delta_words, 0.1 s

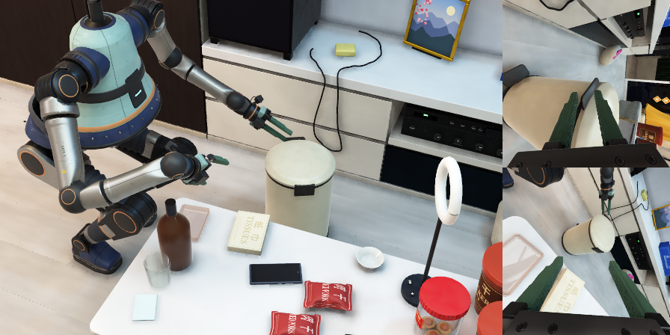R -118 1245 1399, 39 67 63, 74 -64 23, 80. L 118 1493 1879, 82 53 -21, 52 -85 -13, 28. Camera 1857, 0 66 75, 100 1 0

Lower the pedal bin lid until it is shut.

L left 21 up 18 away 7 tipaway 0 open 3
